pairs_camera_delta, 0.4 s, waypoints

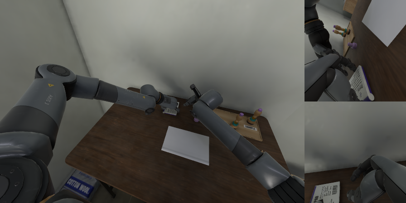R 209 10 738, -51 36 78, 68 -39 63, 10, tips 17 28 124, 25 65 125, 6 44 75, -13 40 66. L 113 48 753, 18 33 92, -98 -6 21, 53, tips 15 2 124, 27 -89 125, 6 -45 63, -13 -42 57. Base. Head 21 41. Camera 552, 0 -75 -66

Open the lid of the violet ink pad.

R: position x=-6 y=-4 z=+22 rotation rx=+0.3 ry=+0.2 rz=+0.2 grip=+1 thumb thumb_x=+0 thumb_y=+1 thumb_z=-1 index index_x=+0 index_y=-1 index_z=+0 middle middle_x=+0 middle_y=+0 middle_z=-1 ring ring_x=+0 ring_y=+0 ring_z=+0 | L: position x=-2 y=+2 z=+2 rotation rx=-0.3 ry=+0.0 rz=+0.0 grip=-14 thumb thumb_x=+3 thumb_y=-14 thumb_z=+1 index index_x=-1 index_y=+12 index_z=+0 middle middle_x=+0 middle_y=+0 middle_z=+1 ring ring_x=+0 ring_y=+0 ring_z=+0 | base forward=+0 left=+0 turn_left=+0.0 | head pan=+0.1 tilt=-0.1
